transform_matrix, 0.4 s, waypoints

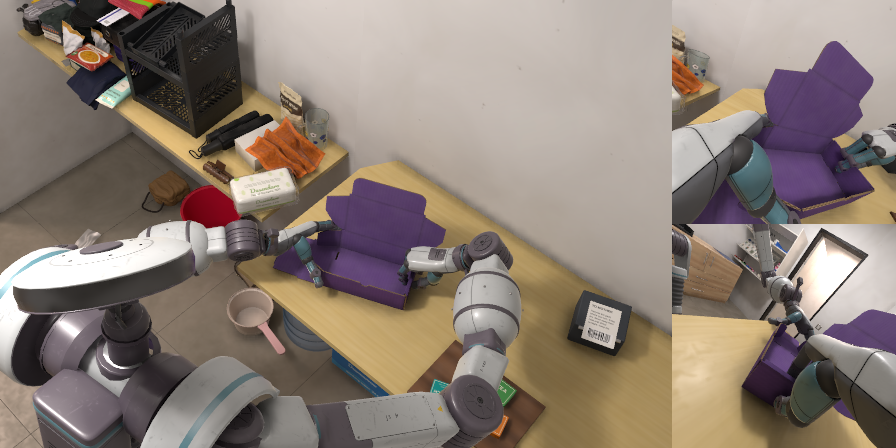R 732 -172 938, 0 27 -96, -26 93 26, 0, tips 23 44 151, 25 69 153, 9 57 75. L 668 19 949, 15 -85 -51, -98 -21 6, 119, tips 22 33 140, 30 -151 139, 5 -148 142. Base. Camera -294 -599 2486, 53 34 -77, 57 -82 3
right matrix: -0.965 -0.262 -0.003 0.732 -0.253 0.929 0.270 -0.172 -0.068 0.261 -0.963 0.938; gripper: 0.000; thumb: 0.023 0.044 0.151; index: 0.025 0.069 0.153; middle: 0.009 0.057 0.075
left matrix: 0.163 -0.975 0.150 0.668 -0.486 -0.212 -0.848 0.019 0.859 0.065 -0.508 0.949; gripper: 0.119; thumb: 0.022 0.033 0.140; index: 0.030 -0.151 0.139; middle: 0.005 -0.148 0.142
base: 0.000 0.000 0.000

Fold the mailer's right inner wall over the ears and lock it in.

right matrix: -0.967 -0.253 -0.037 0.731 -0.253 0.932 0.260 -0.172 -0.031 0.260 -0.965 0.914; thumb: 0.023 0.049 0.151; index: 0.025 0.064 0.152; middle: 0.009 0.056 0.078
left matrix: 0.161 -0.975 0.153 0.672 -0.488 -0.213 -0.846 0.018 0.858 0.062 -0.511 0.945; thumb: 0.021 0.033 0.140; index: 0.030 -0.148 0.141; middle: 0.005 -0.149 0.142
